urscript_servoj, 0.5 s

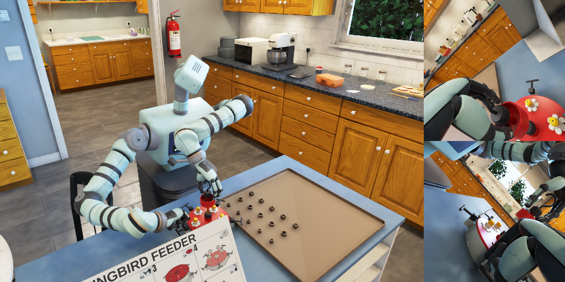R joints 43 61 -14 94 -87 98 82, 486 -230 41, -4 42 -91, -8 90 42, 0, tips 18 37 68, 15 40 104, 5 37 63. L joints 134 14 -89 76 122 -110 145, 505 -136 151, 0 0 -100, -93 -36 0, 39, tips 13 -13 105, 20 -65 105, 5 -64 105. Torso joints 158. Base. Camera 1172 -576 752, -74 50 -45, 57 82 -1
servoj([0.7437, 1.0625, -0.2487, 1.6399, -1.5098, 1.7182, 1.4379]) # right
rq_move(255) # right
set_thumb([0.018, 0.037, 0.068]) # right
set_index([0.015, 0.040, 0.104]) # right
set_middle([0.005, 0.037, 0.063]) # right
servoj([2.3371, 0.2359, -1.5602, 1.3200, 2.1215, -1.9281, 2.5304]) # left
rq_move(133) # left
set_thumb([0.013, -0.013, 0.105]) # left
set_index([0.020, -0.065, 0.105]) # left
set_middle([0.005, -0.064, 0.105]) # left
set_torso([0.158])
set_base([0.000, 0.000, 0.0000])

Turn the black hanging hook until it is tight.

set_thumb([0.018, 0.037, 0.067]) # right
set_index([0.014, 0.040, 0.104]) # right
servoj([2.3370, 0.2350, -1.5596, 1.3190, 2.1221, -1.9286, 2.5287]) # left
rq_move(187) # left
set_thumb([0.013, -0.023, 0.105]) # left
set_index([0.020, -0.056, 0.105]) # left
set_middle([0.005, -0.057, 0.105]) # left
set_base([0.000, 0.000, 0.0003])
